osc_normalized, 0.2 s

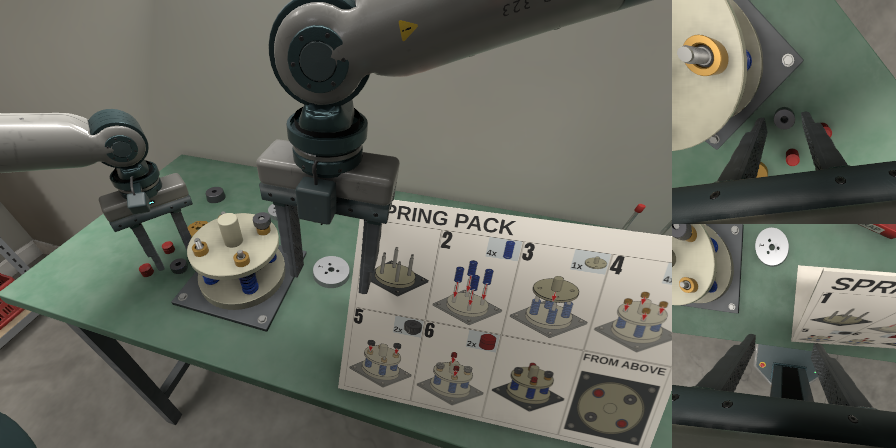R 386 113 207, 0 0 -100, 0 -100 0, 80. L 464 471 43, 0 0 -100, -80 60 0, 50. Base. Head 17 41. Camera 135 28 524, 72 22 -66, 29 -96 0

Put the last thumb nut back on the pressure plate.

[0.000, 0.000, 0.000, 0.000, 0.000, 0.000, -0.25, -0.003, 0.004, 0.005, -0.011, -0.001, 0.605, 0.22, 0.000, 0.000, 0.000, 0.000, 0.000]
